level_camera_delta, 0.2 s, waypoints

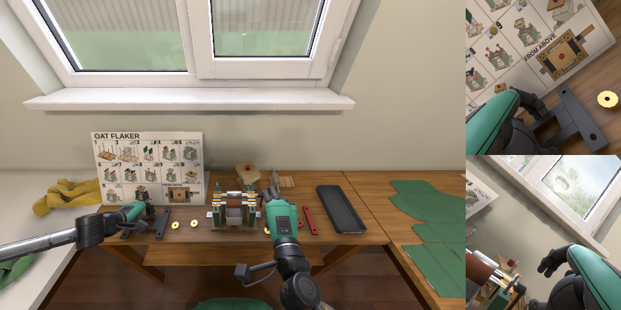R 105 428 262, 1 66 75, -1 -75 66, 42, tips 15 19 124, 24 75 125, 7 75 125, -10 40 66, -21 39 59. L -318 563 268, 1 100 3, 0 3 -100, 49, tips 15 -15 124, 24 -79 125, 6 -79 125, -10 -43 56, -22 -42 51. Head 0 38. Camera 585, 0 66 75, 100 0 0

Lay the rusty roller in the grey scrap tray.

R447491490500500500501t500499500r500500500l500500500 L500500500500500500485t501477495i499511498m500512497r500500500l500500500 E500500
